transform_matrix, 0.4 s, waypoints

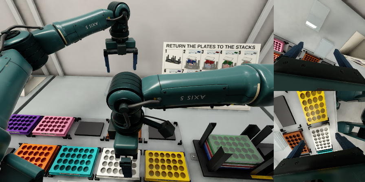R 268 110 88, -1 -1 -100, -95 -30 1, 104. L 555 268 173, -2 2 -100, 55 -83 -2, 104. Base. Head 21 39. Camera 110 30 443, 73 27 -62, 35 -94 0
right matrix: 0.300 -0.954 -0.008 0.268 -0.954 -0.300 -0.007 0.110 0.004 0.009 -1.000 0.088; gripper: 0.104
left matrix: 0.832 0.554 -0.017 0.555 0.554 -0.832 0.018 0.268 -0.004 -0.024 -1.000 0.173; gripper: 0.104
base: 0.000 0.000 0.000
head: 0.359 0.673

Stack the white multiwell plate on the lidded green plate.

right matrix: 0.301 -0.954 -0.004 0.261 -0.954 -0.301 0.000 0.140 -0.001 0.004 -1.000 0.073
left matrix: 0.919 0.394 -0.021 0.580 0.395 -0.919 0.018 0.337 -0.012 -0.025 -1.000 0.165
